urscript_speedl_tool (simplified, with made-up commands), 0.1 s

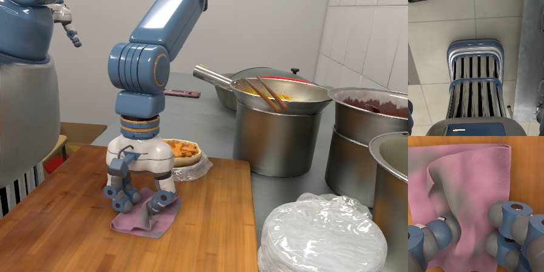R -81 312 539, 3 100 -1, -96 3 28, 20, tips 0 -24 115, 15 19 117, -15 19 117. L -488 149 1277, 0 100 0, 100 0 -8, 115, tips 0 72 116, 15 -71 117, -15 -71 117. Camera 360, 3 34 94, 100 -8 0

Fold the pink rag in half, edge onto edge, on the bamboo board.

right: speedl(in_tool([0.001, -0.017, -0.001, 0.00, 0.00, 0.00]), a=5)
right: rq_move(162)
right: set_thumb([0.000, -0.035, -0.009])
right: set_index([0.000, 0.035, -0.009])
right: set_middle([0.000, 0.037, -0.009])
left: speedl(in_tool([0.000, 0.000, 0.000, 0.00, 0.00, 0.00]), a=5)
left: rq_move(0)
left: set_thumb([0.000, 0.000, 0.000])
left: set_index([0.000, 0.000, 0.000])
left: set_middle([0.000, 0.000, 0.000])
